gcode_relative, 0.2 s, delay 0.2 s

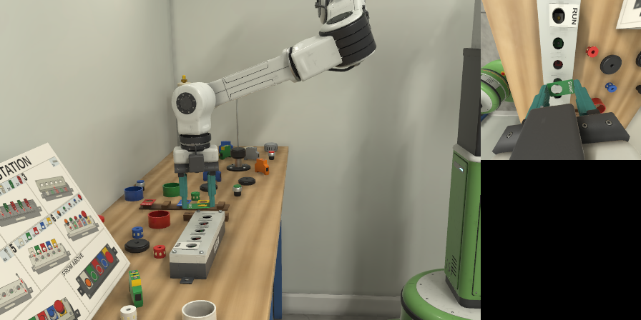R 662 390 108, 0 0 -100, 98 21 0, 50. Base. Camera 435 1451 459, 12 -97 -23, -99 -12 -3

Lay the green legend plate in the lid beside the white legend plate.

G91 G1 X0.6 Y23.8 Z-14.2 A0.4 B0.1 C-2.3 S46.7
